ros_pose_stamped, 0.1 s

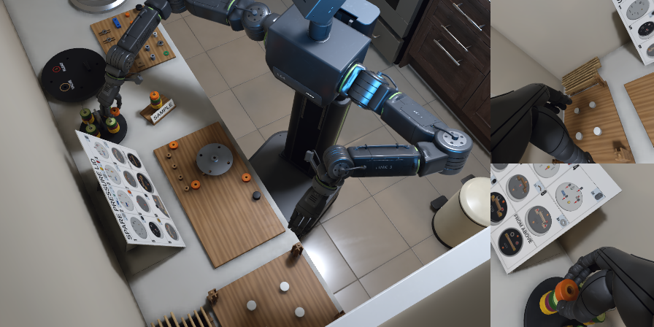R 524 -474 152, 0 1 -100, 100 3 0, 25, tips 12 20 104, 20 58 105, 5 58 105, -8 35 48, -18 34 44. L 482 278 316, 0 0 -100, -100 0 0, 81, tips 13 10 103, 18 -89 104, 3 -90 105, -11 -90 102, -24 -88 86. Base. Camera 969 443 1515, -37 -28 -88, -63 77 2
right_pose: {position: {x: 0.5242, y: -0.4738, z: 0.1524}, orientation: {x: -0.696, y: -0.718, z: -0.002, w: 0.004}}
right_gripper: {position: 0.0252}
right_thumb: {thumb_x: 0.0119, thumb_y: 0.0200, thumb_z: 0.1042}
right_index: {index_x: 0.0197, index_y: 0.0576, index_z: 0.1050}
right_middle: {middle_x: 0.0047, middle_y: 0.0580, middle_z: 0.1048}
right_ring: {ring_x: -0.0079, ring_y: 0.0346, ring_z: 0.0481}
right_little: {little_x: -0.0178, little_y: 0.0338, little_z: 0.0437}
left_pose: {position: {x: 0.4823, y: 0.2779, z: 0.3162}, orientation: {x: 0.707, y: -0.707, z: -0.001, w: 0.000}}
left_gripper: {position: 0.0806}
left_thumb: {thumb_x: 0.0126, thumb_y: 0.0103, thumb_z: 0.1033}
left_index: {index_x: 0.0177, index_y: -0.0891, index_z: 0.1042}
left_middle: {middle_x: 0.0033, middle_y: -0.0896, middle_z: 0.1052}
left_ring: {ring_x: -0.0105, ring_y: -0.0901, ring_z: 0.1021}
left_little: {little_x: -0.0237, little_y: -0.0879, little_z: 0.0857}
base: {forward: 0.0000, left: 0.0000, turn_left: 0.000}

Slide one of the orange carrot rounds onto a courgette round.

right_pose: {position: {x: 0.5556, y: -0.5444, z: 0.1611}, orientation: {x: -0.758, y: -0.652, z: -0.001, w: 0.000}}
right_gripper: {position: 0.0104}
right_thumb: {thumb_x: 0.0127, thumb_y: 0.0318, thumb_z: 0.1013}
right_index: {index_x: 0.0190, index_y: 0.0515, index_z: 0.1036}
right_middle: {middle_x: 0.0046, middle_y: 0.0528, middle_z: 0.1031}
right_ring: {ring_x: -0.0089, ring_y: 0.0356, ring_z: 0.0472}
right_little: {little_x: -0.0178, little_y: 0.0348, little_z: 0.0427}
left_pose: {position: {x: 0.4824, y: 0.2779, z: 0.3162}, orientation: {x: 0.707, y: -0.707, z: -0.001, w: 0.001}}
base: {forward: 0.0001, left: 0.0001, turn_left: 0.000}
